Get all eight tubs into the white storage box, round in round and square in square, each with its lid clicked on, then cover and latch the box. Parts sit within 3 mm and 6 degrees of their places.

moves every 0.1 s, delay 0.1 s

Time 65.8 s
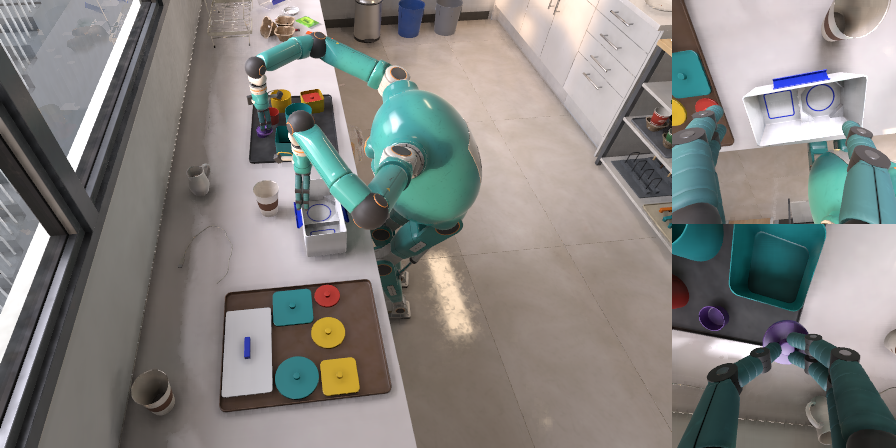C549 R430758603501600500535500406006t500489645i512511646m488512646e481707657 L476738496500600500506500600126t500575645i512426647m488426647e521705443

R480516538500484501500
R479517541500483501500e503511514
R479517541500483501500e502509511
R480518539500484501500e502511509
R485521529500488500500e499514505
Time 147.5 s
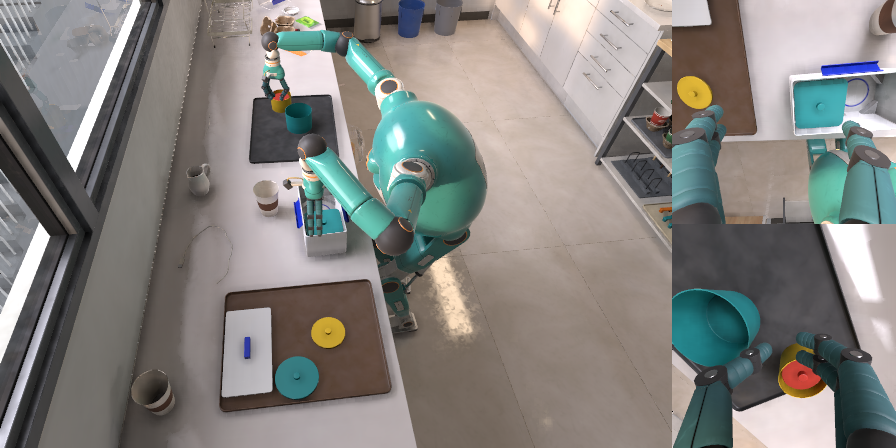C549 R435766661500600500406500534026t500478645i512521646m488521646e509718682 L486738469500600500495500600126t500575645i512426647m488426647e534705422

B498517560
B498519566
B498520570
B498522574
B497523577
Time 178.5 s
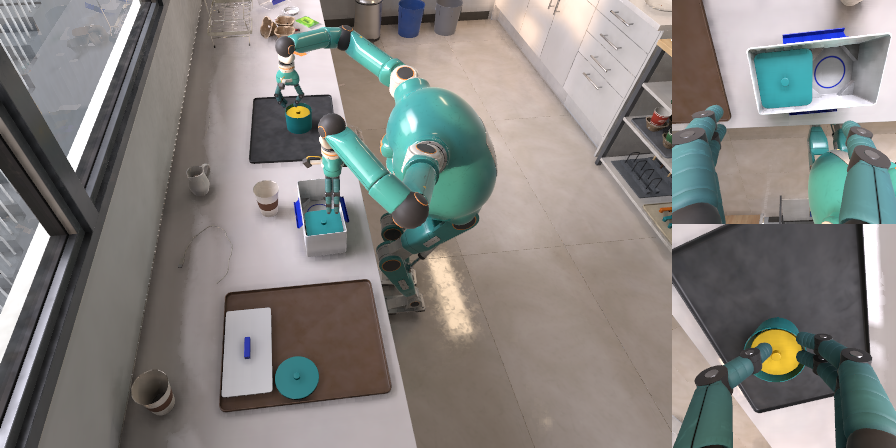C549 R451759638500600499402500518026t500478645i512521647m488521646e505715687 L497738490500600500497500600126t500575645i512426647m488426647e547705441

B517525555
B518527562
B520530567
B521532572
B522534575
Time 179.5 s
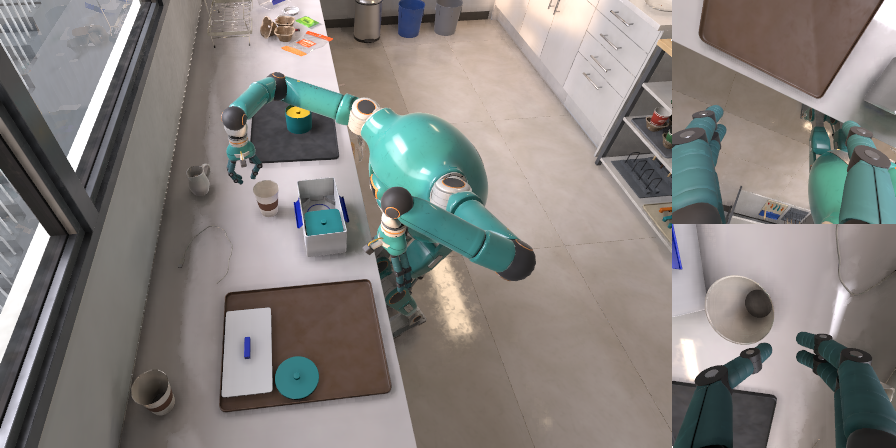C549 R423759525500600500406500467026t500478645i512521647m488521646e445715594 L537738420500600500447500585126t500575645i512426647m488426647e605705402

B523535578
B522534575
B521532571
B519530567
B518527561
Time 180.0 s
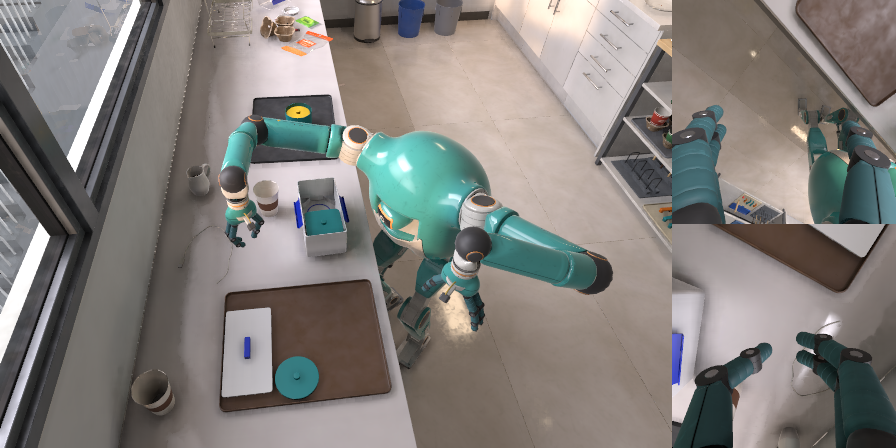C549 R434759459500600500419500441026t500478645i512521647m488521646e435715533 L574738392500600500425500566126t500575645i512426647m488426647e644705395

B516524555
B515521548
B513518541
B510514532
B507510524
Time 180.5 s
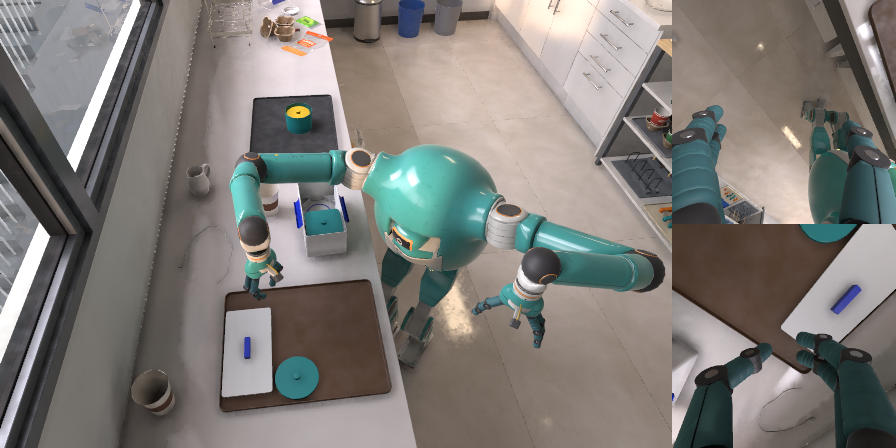C549 R454759415500600500434500425026t500478645i512521647m488521646e440715485 L605738379500600500413500549126t500575645i512426647m488426647e674705397

B505507516
hold
R500500500
hold
hold
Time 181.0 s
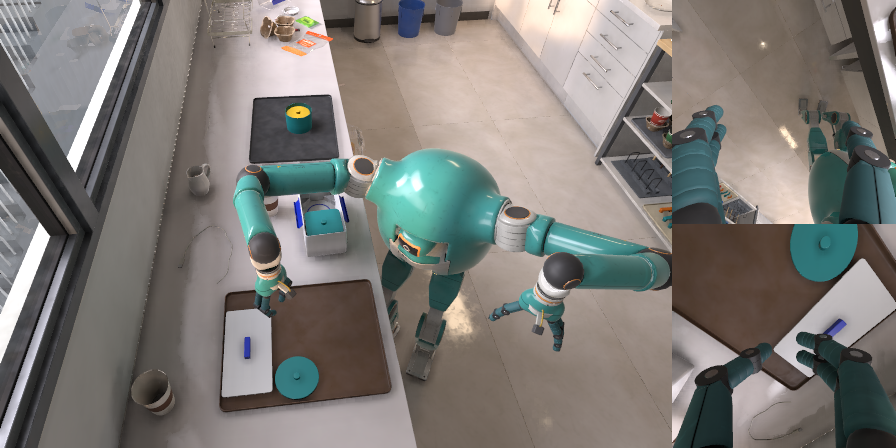C549 R459759408500600500437500423026t500478645i512521647m488521646e441715480 L611738378500600500411500545126t500575645i512426647m488426647e678705398

hold
hold
hold
hold
R501505490500498500500
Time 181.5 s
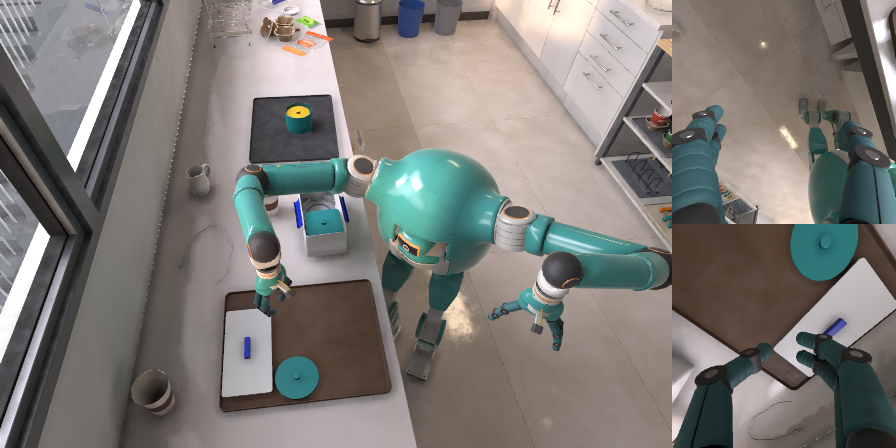C549 R459759408500600500437500422026t500478645i512521647m488521646e441715480 L611738378500600500411500545126t500575645i512426647m488426647e678705398

R503512478500495500500
R505518466500492500500
R506521459500490500500
R506524454500489500500
R506525454499489501500
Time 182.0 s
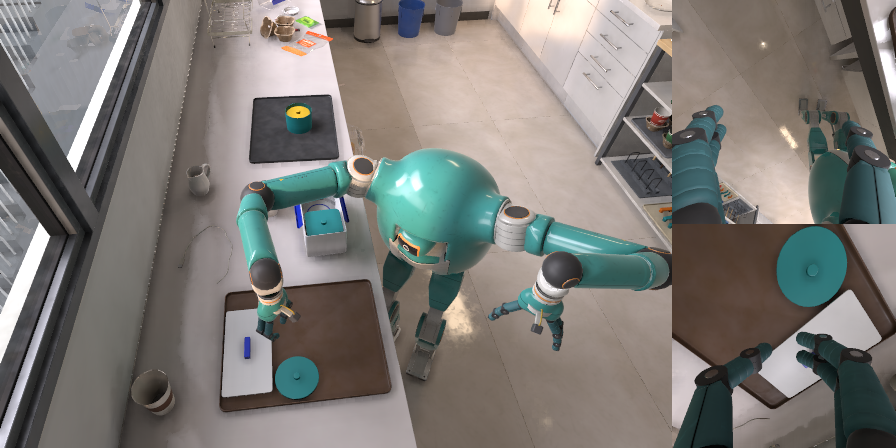C549 R461767393501600500448501415026t500478645i512521647m488521646e446720467 L611738378500600500411500545126t500575645i512426647m488426647e678705398

R505527462499491501500
R504528472499494501500
R502525485499497500500
R500519495e501506498
R500512500
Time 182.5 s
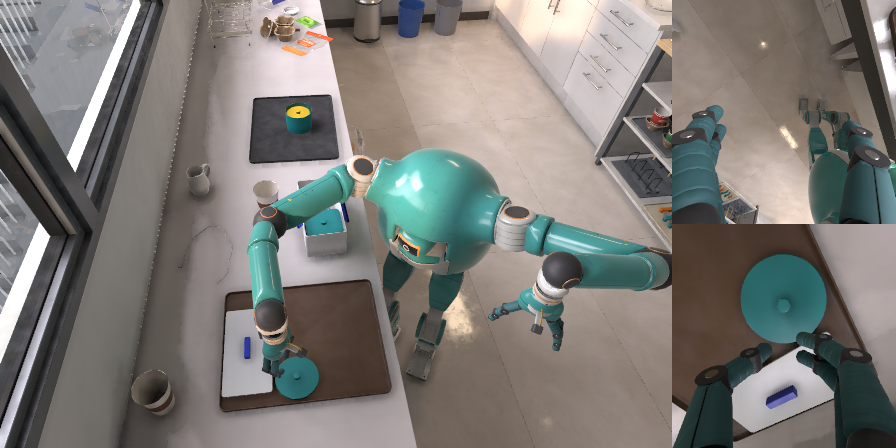C549 R463781377500600500458500409026t500478645i512521647m488521646e455727451 L611738378500600500411500545126t500575645i512426647m488426647e678705398

R500505500
hold
hold
R500500500
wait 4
R499500501
hold
R500500500
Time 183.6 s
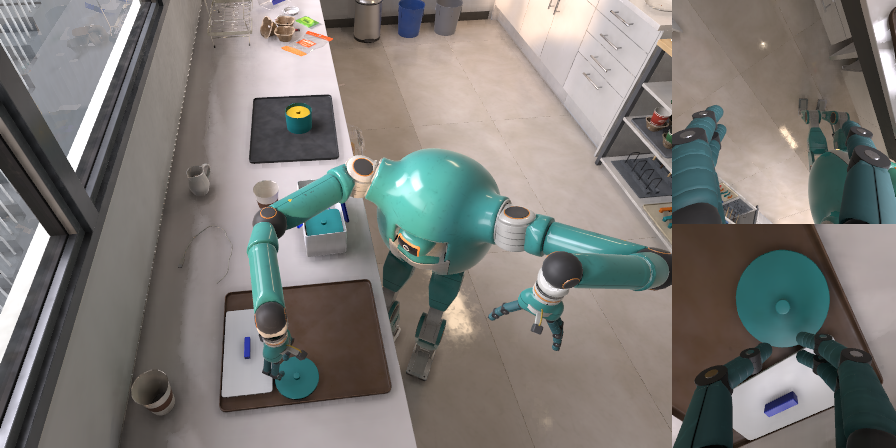C549 R463784378500600500458500409026t500478645i512521647m488521646e455728452 L611738378500600500411500545126t500575645i512426647m488426647e678705398

hold
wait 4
R511502495
R521505491
R523509490
R519512492
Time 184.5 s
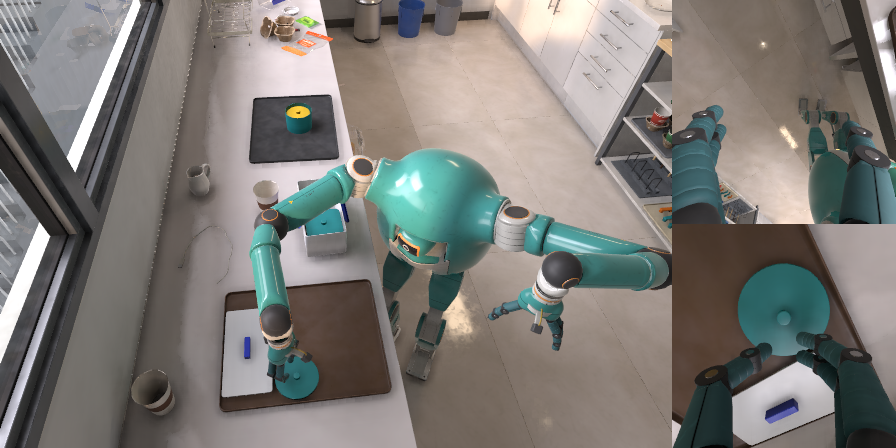C549 R467785375500600500458500409026t500478645i512521647m488521646e457729449 L611738378500600500411500545126t500575645i512426647m488426647e678705398

R511513495
R504511498
R500508500
R500505500
R500504500501500500500
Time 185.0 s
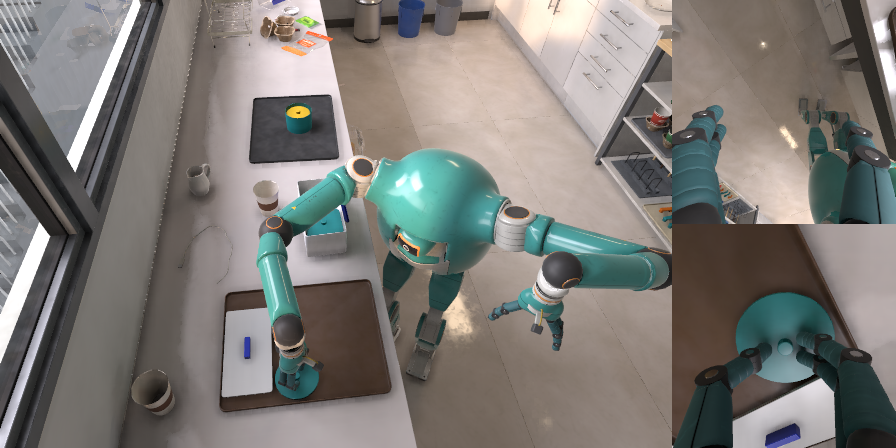C549 R473790373500600500458500409026t500478645i512521646m488521646e459732447 L611738378500600500411500545126t500575645i512426647m488426647e678705398

hold
Rt500500501m500500501
R500504501
Rt500505499i500496500m500497500
Rt500512496i500491498m500491498
Rt500518493i500486496m500486496
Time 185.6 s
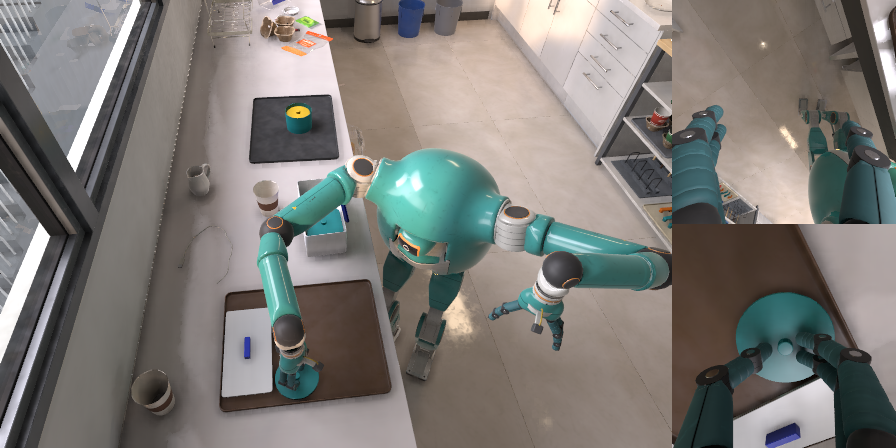C549 R473790373500600500458500409019t500482644i512518646m488519646e459732446 L611738378500600500411500545126t500575645i512426647m488426647e678705398

Rt500516494i500487496m500486496
R499503501500500500500t500513495i500490497m500489497
R499502500i500491497
Rt500512496i500491497
Rt500512495i500491497
Ri500490497
Rt500512494m500491497
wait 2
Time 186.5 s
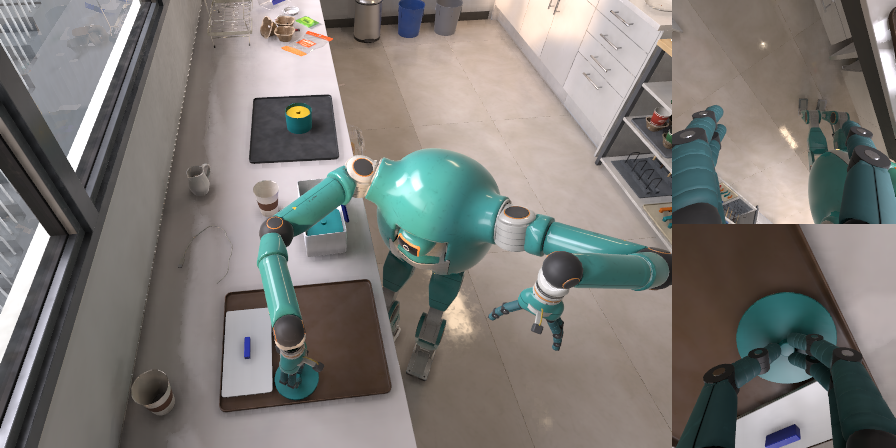C549 R473790373500600500458500409007t500488643i512512645m488512645e459732446 L611738378500600500411500545126t500575645i512426647m488426647e678705398

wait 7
R499501500t500506497i500495498m500496498
Rt500499500i500499500m500499500
R500500500t500499500i500501500m500501500
R500499501t500498500i500503500m500503500
R500497501t500498500i500503500
R500496500
Rm500501500
Rt500498501i500503501m500503501
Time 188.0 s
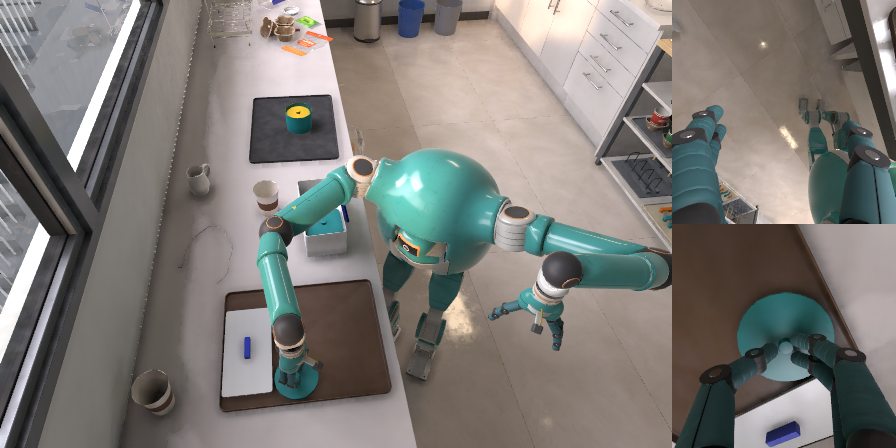C549 R473789373500600500458500409013t500485643i512515645m488515645e459732447 L611738378500600500411500545126t500575645i512426647m488426647e678705398

R499502500t500497501i500503501m500503501
R499503500t500496501i500503501m500503501
R500504500t500497501i500502501m500503501
R500505500
Rt500498501i500502501
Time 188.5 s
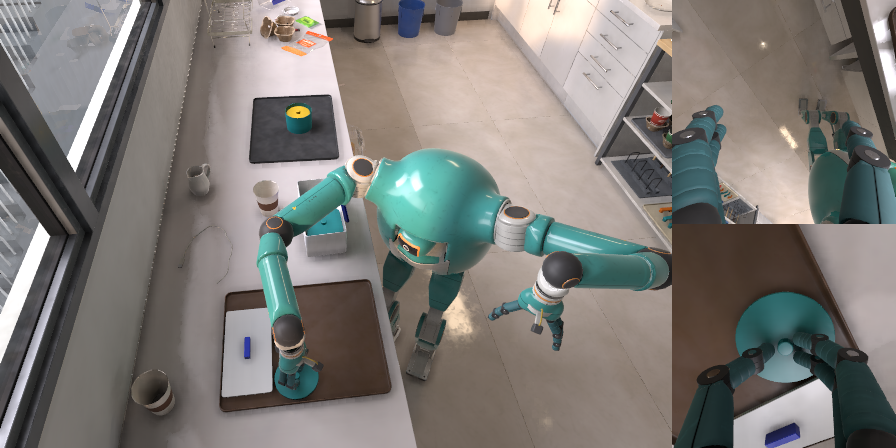C549 R472790373500600500458500409020t500481645i512518646m488518646e459732447 L611738378500600500411500545126t500575645i512426647m488426647e678705398

Rm500502501
Ri500503501
Rt500498501
Rt500502501i500498501m500498501
Rt500503501i500496501m500497501
Rt500504501m500496501
Rt500505500i500494500m500495500
Rt500506500i500494500m500494500
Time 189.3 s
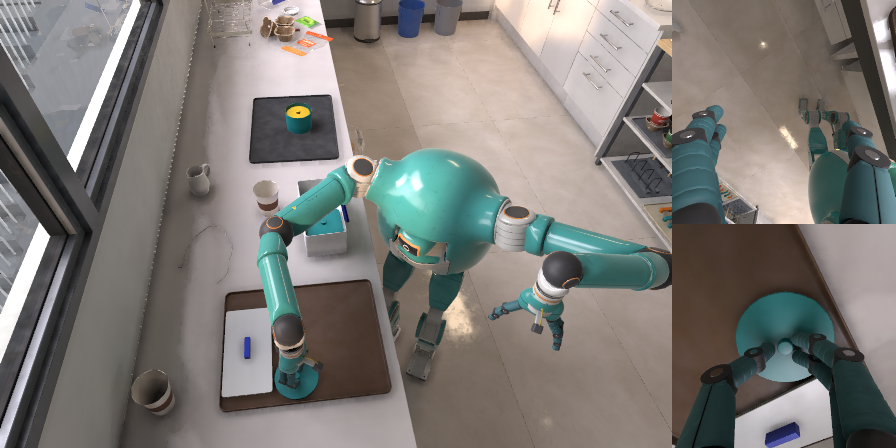C549 R472790373500600500458500409017t500482646i512515647m488516647e459732446 L611738378500600500411500545126t500575645i512426647m488426647e678705398

Rt500507499i500494499m500494499
Ri500499499m500494499
Rm500500499
Rt500508497i500493498m500495498
Rt500514494i500487496m500489496
Rt500519491i500483494m500484494
R500505500
Ri500486494m500487494
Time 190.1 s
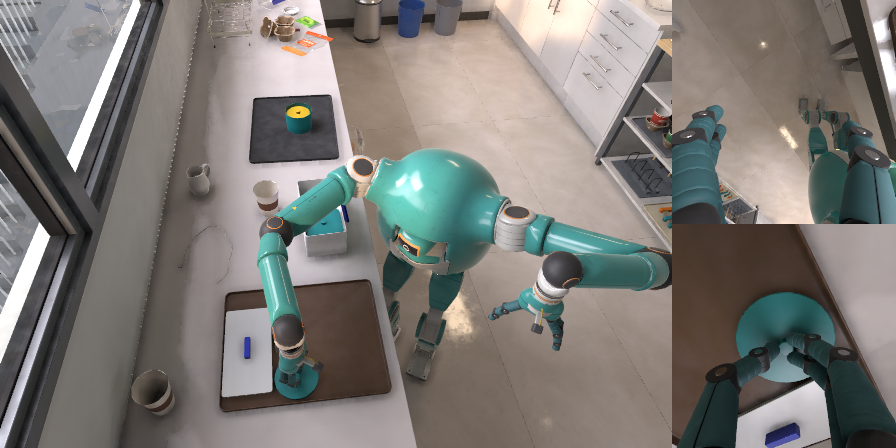C549 R473790373500600500458500409006t500487645i512510647m488510646e459732446 L611738378500600500411500545126t500575645i512426647m488426647e678705398

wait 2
R500493500
R500481500
R500465500e501481500
R500456500e503475500
R500452500e505473499
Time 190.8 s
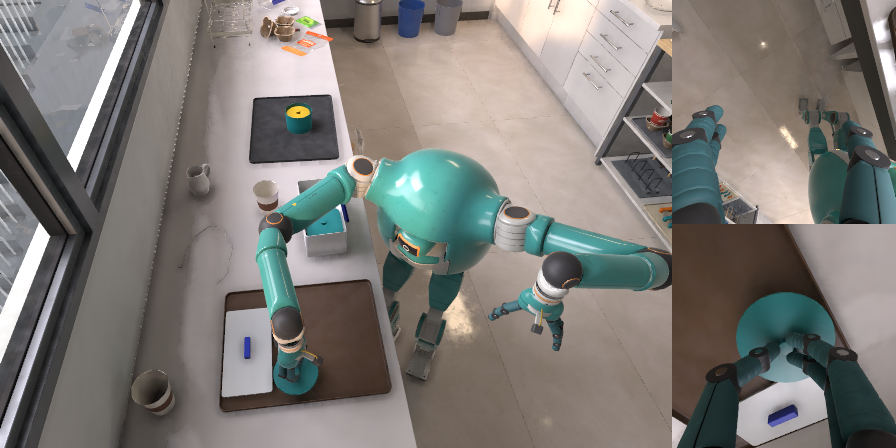C549 R472779373500600500458500409006t500487645i512510647m488510646e460728446 L611738378500600500411500545126t500575645i512426647m488426647e678705398

R500452500
R501458500
R501467500
R500482500
R500494500
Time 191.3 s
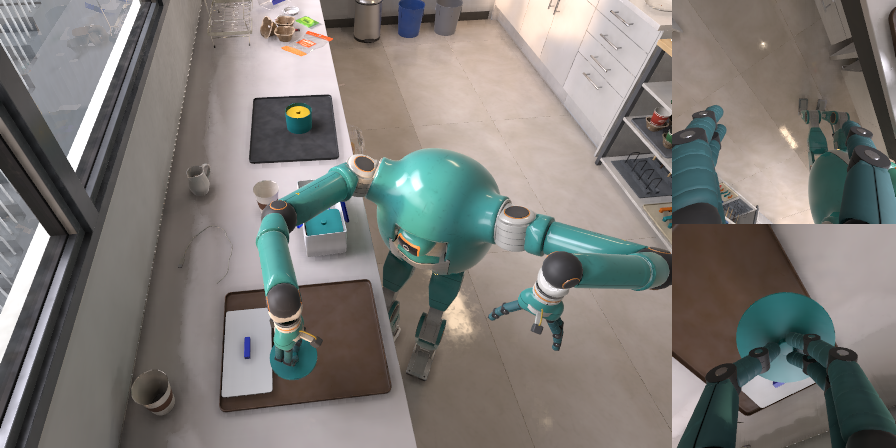C549 R473757373500600500458500409006t500487645i512510647m488510646e463716445 L611738378500600500411500545126t500575645i512426647m488426647e678705398

hold
hold
B498499497
B494497488
B488494475
B481491462
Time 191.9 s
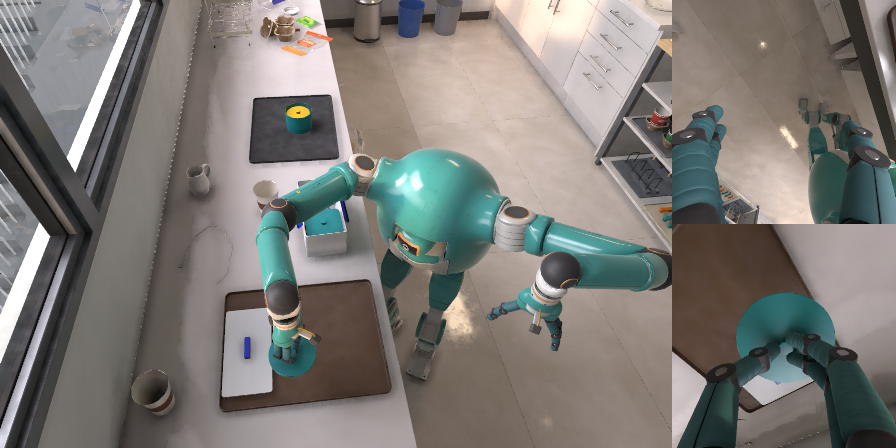C549 R470757377500600500456500410006t500487645i512510647m488510646e462715452 L608738379500600500412500547126t500575645i512426647m488426647e674705397

B475488451
B471486441
B467485434
B464485429
B463484426
